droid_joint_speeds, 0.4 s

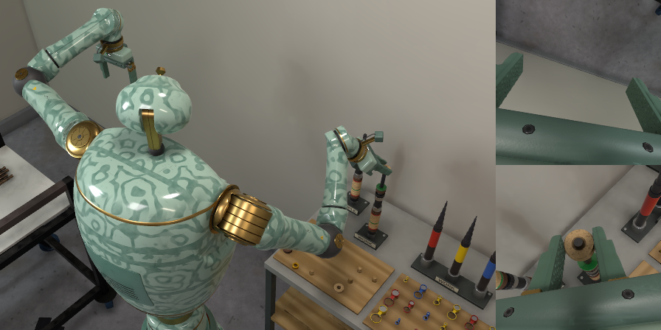R joints 41 25 -22 95 32 -118 -86, 595 -379 336, 54 -54 -65, -70 -72 1, 30. L joints 124 80 -100 103 153 -139 78, 372 460 478, 0 0 -100, 0 100 0, 110. Torso joints 433. Base. Camera -656 -718 1536, 60 40 -69, 55 -84 -1

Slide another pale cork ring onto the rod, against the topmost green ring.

[-0.17, 0.08, -0.21, -0.20, -0.23, 0.48, 0.08, 0.81, 0.00, 0.00, 0.00, 0.00, 0.00, 0.00, 0.00, 0.00, 0.000, 0.000, 0.000, 0.000]
